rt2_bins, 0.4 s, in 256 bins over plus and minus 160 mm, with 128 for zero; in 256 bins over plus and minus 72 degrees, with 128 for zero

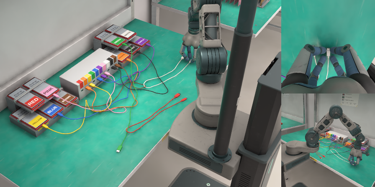R 390 -436 24, 0 1 -100, -75 66 1, 24, tips 0 -22 157, 21 0 157, 0 21 158, -22 0 158. Base. Camera -368 1107 1201, 44 -62 -64, -82 -58 0

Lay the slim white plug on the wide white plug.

0 128 128 124 128 128 128 228 128 132 128 125 128 128 128 124 128 132 128 128 128 128 128
